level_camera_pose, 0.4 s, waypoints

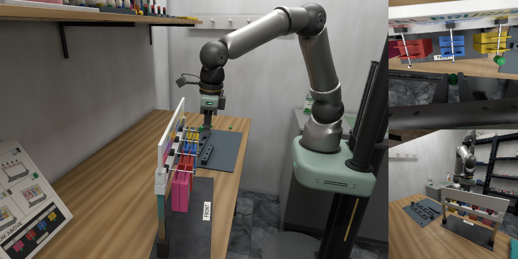R 41 298 708, -6 100 2, 8 -1 100, 15. Base. Camera 573, 0 38 92, 100 -1 0
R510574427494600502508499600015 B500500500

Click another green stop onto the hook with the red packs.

R503573409492600501509500600000
